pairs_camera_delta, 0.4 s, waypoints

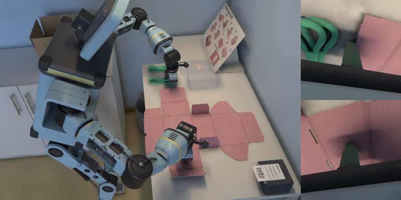R 163 282 1376, 6 72 69, 6 69 -72, 0. L 132 -83 1747, 6 72 69, 8 68 -73, 0. Base. Camera 1172, -5 -73 -69

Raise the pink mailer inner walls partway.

R: position x=+0 y=+4 z=+4 rotation rx=+0.3 ry=+0.0 rz=-0.1 grip=+1 | L: position x=-1 y=-16 z=-62 rotation rx=-0.6 ry=+0.1 rz=+0.1 grip=+1 | base forward=+0 left=+0 turn_left=+0.0
